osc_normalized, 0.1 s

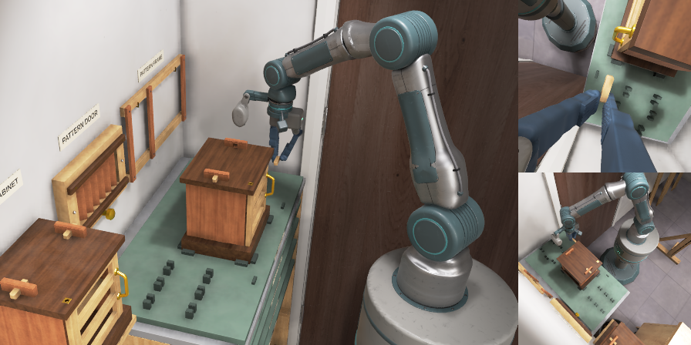R 545 -80 171, 0 -1 -100, 91 41 0, 9. Base. Camera -259 1067 967, 51 -68 -52, -78 -62 5

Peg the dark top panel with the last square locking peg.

[0.096, 0.059, 0.102, 0.000, 0.000, 0.000, 1.00, 0.000, 0.000, 0.000]
